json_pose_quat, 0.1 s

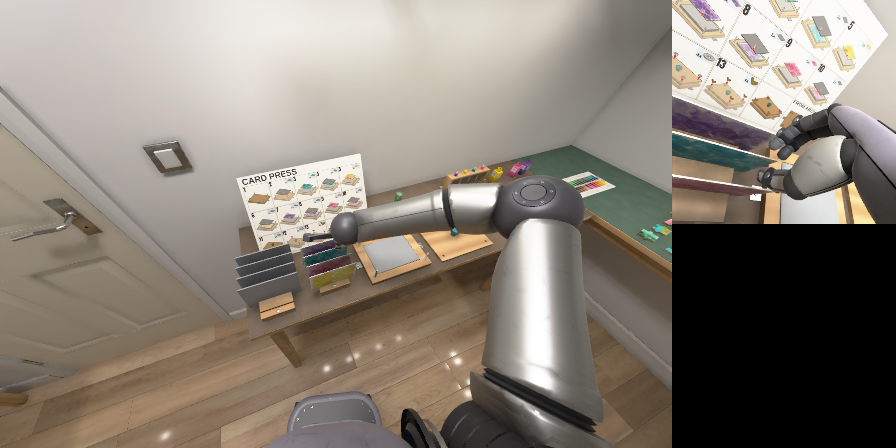R 522 -50 959, -1 9 -100, 98 -22 -3, 18, tips 13 24 105, 20 55 105, 5 55 105, -8 34 55. Base. Head -5 49. Camera 129 -8 1495, 66 -6 -75, -9 -100 0
{"arm": {"position": [0.522, -0.050, 0.959], "rotation": [0.038, -0.780, -0.625, -0.023], "gripper": 0.018, "thumb": [0.013, 0.024, 0.105], "index": [0.020, 0.055, 0.105], "middle": [0.005, 0.055, 0.105], "ring": [-0.008, 0.034, 0.055]}, "base": [0.000, 0.000, 0.000], "head": [-0.088, 0.850]}

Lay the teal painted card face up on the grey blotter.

{"arm": {"position": [0.529, -0.019, 0.962], "rotation": [0.009, -0.649, -0.761, -0.004], "gripper": 0.019, "ring": [-0.008, 0.034, 0.056]}}
